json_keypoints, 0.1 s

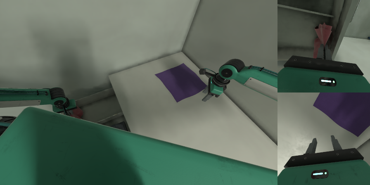R 546 -269 916, -4 5 -100, 99 -12 -5, 50. L 295 520 782, -5 16 -99, -61 78 15, 4. Base. Head 14 57. Camera 122 18 1481, 52 13 -84, 24 -97 0
{"right": {"points": [551.3, -275.9, 1035.6, 511.6, -265.1, 917.5, 581.4, -273.8, 914.2]}, "left": {"points": [301.0, 501.1, 900.7, 288.3, 529.4, 784.2, 302.5, 511.1, 780.6]}, "base": [0.0, 0.0, 0.000], "head": [0.247, 0.998]}

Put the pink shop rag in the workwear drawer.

{"right": {"points": [551.4, -276.0, 1035.6, 511.7, -265.0, 917.5, 581.5, -273.7, 914.2]}, "left": {"points": [304.2, 500.7, 887.5, 290.6, 530.4, 771.6, 302.6, 514.8, 767.9]}}
